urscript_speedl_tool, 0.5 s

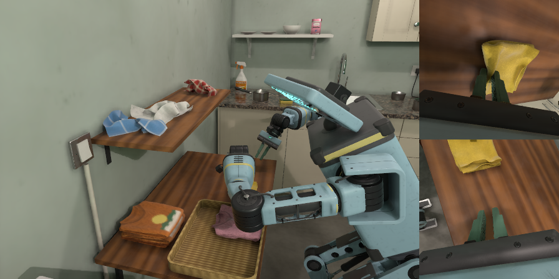R 242 613 1306, -53 77 -36, -83 -38 40, 14. L 129 662 1091, 9 94 34, 22 -35 91, 11. Base. Camera 1491, 0 37 93, 100 1 0

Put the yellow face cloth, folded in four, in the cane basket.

speedl(in_tool([0.000, 0.000, 0.000, 0.00, 0.00, 0.00]), a=5) # right
rq_move(222) # right
speedl(in_tool([-0.002, 0.049, -0.128, 0.16, 0.00, 0.02]), a=5) # left
rq_move(235) # left
set_base([0.000, 0.000, 0.000])
